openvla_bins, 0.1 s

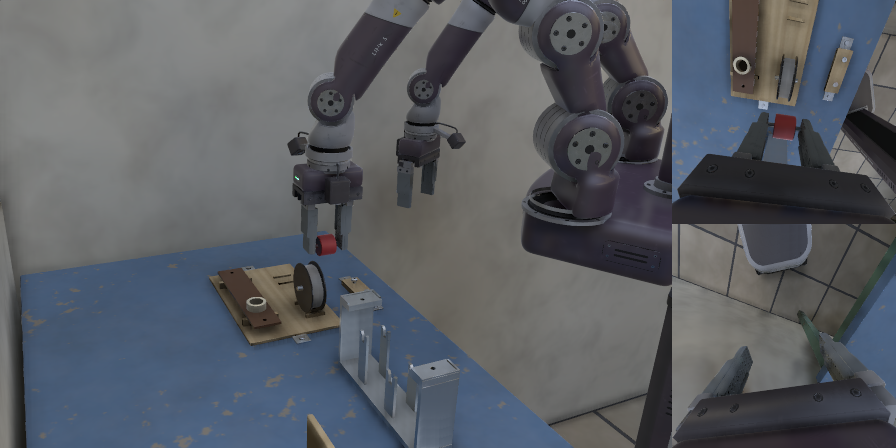R 167 -61 1382, -2 93 37, -56 29 -78, 94. L -16 28 1029, -4 93 37, 92 -11 39, 43. Base. Camera 550, 3 -93 -37

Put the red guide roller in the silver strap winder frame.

128 128 128 128 128 128 255 137 133 112 128 128 128 90 128 128 128
